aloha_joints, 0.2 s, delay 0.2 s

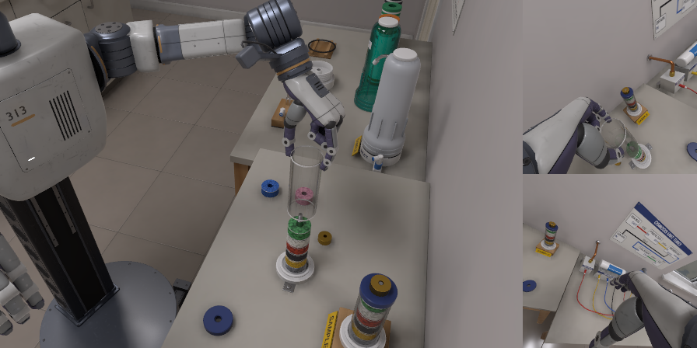R joints 120 60 -76 113 90 -99 52, 472 -257 416, 0 0 -100, 100 0 0, 96, tips 15 -12 123, 21 106 124, 4 106 125, -13 107 122, -28 104 102. L joints 92 48 -63 102 71 -88 57, 591 191 325, 1 -19 -98, -100 -5 0, 33, tips 15 -14 124, 15 -77 125, 7 -45 63, -10 -42 56, -22 -41 51. Torso joints 669. Base. Camera 843 -304 800, -42 60 -68, 81 58 1
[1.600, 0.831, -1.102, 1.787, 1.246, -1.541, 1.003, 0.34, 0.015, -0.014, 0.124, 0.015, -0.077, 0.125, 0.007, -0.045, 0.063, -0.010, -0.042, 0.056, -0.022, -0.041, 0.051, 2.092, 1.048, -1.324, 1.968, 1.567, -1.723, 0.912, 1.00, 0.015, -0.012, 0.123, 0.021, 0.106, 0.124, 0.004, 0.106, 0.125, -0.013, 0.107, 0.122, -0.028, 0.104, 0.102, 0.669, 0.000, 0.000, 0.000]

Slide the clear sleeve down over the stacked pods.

[1.544, 0.851, -1.114, 1.823, 1.208, -1.498, 1.022, 0.18, 0.016, -0.029, 0.122, 0.016, -0.062, 0.123, 0.007, -0.045, 0.063, -0.011, -0.042, 0.056, -0.021, -0.041, 0.051, 2.093, 1.048, -1.324, 1.968, 1.567, -1.723, 0.913, 1.00, 0.015, -0.012, 0.123, 0.021, 0.106, 0.124, 0.004, 0.106, 0.125, -0.013, 0.107, 0.122, -0.028, 0.104, 0.102, 0.669, 0.000, 0.000, 0.000]
